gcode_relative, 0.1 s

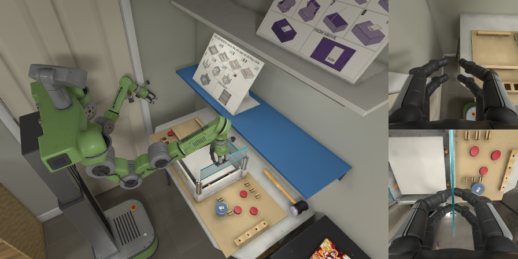R 599 -334 283, 2 -2 -100, 1 -100 2, 0, tips 18 -7 146, 18 6 146, -18 6 146, -18 -7 146. L 542 400 229, 64 0 -77, 1 -100 0, 18, tips 18 17 147, 18 -17 147, -18 -17 146, -18 17 146. Base. Camera 116 -908 1240, 36 62 -70, 86 -51 0

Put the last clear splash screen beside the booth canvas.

T1 G91 G1 X0.3 Y0.1 Z-3.5
T2 G91 G1 X0.0 Y0.0 Z0.0 A0.0 B0.0 C0.0 S18.2
